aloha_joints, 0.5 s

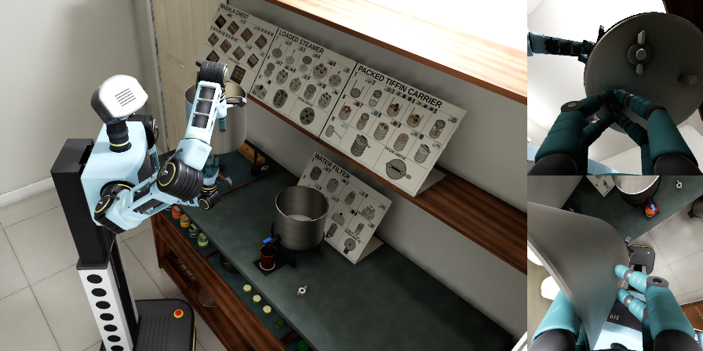R joints 129 19 -72 76 -51 107 -14, 364 -9 611, 1 30 -95, 0 -95 -30, 0, tips 18 -7 129, 19 7 131, -19 8 131, -19 -5 130. L joints -3 -1 -36 111 -2 71 -103, 326 49 480, 0 2 100, 38 93 -1, 0, tips 18 7 130, 19 -8 131, -19 -8 130, -19 7 130. Torso joints 813. Base. Camera 398 -1142 1317, 9 78 -62, 100 -7 5
[-0.046, -0.015, -0.621, 1.936, -0.031, 1.247, -1.794, 0.00, 0.018, 0.007, 0.130, 0.019, -0.008, 0.131, -0.019, -0.008, 0.130, -0.019, 0.007, 0.130, 2.252, 0.337, -1.253, 1.334, -0.884, 1.876, -0.238, 0.00, 0.018, -0.007, 0.129, 0.019, 0.007, 0.131, -0.019, 0.008, 0.131, -0.019, -0.005, 0.130, 0.813, 0.000, 0.000, 0.000]

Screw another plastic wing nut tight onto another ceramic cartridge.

[0.188, 0.246, -0.859, 1.940, 0.320, 1.291, -0.849, 0.00, 0.018, -0.007, 0.124, 0.019, 0.015, 0.118, -0.019, 0.014, 0.117, -0.019, -0.014, 0.118, 2.241, 0.363, -1.237, 1.354, -0.874, 1.847, -0.232, 0.00, 0.019, 0.019, 0.111, 0.019, -0.034, 0.095, -0.019, -0.032, 0.097, -0.019, 0.033, 0.096, 0.814, 0.000, 0.000, 0.000]
